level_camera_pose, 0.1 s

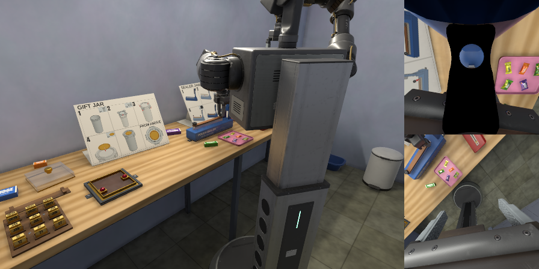R 381 87 1208, 0 100 0, 97 0 24, 110. L 125 456 1427, 0 100 0, 52 0 -85, 34. Base. Camera 563, 0 39 92, 100 -1 0
R595522552500600500597500524110 L531614607500600500552500415034 B500500500

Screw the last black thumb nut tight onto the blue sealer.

L531614607500600500588500453034
